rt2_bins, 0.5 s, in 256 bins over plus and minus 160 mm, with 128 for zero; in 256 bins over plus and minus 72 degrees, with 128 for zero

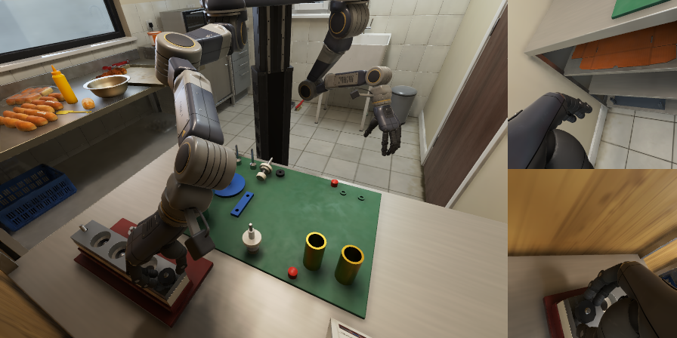R 651 -463 923, 0 0 -100, 5 -100 0, 32, tips 15 24 125, 24 71 126, 6 70 125, -10 40 60, -22 40 54. L 302 269 832, -9 0 -100, -100 0 9, 96, tips 15 12 123, 21 -106 124, 4 -106 125, -13 -107 122, -28 -104 102. Base. Camera 898 -341 1321, -76 17 -63, 26 96 -6

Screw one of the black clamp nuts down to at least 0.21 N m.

0 128 127 128 128 128 193 169 128 128 128 128 127 128 128 128 128 128 128 131 128 128 130 128 128 128 128 128 128 0 128 128 128 128 128 128 128 128 128 128 128 128 128 128 128 128 128 128
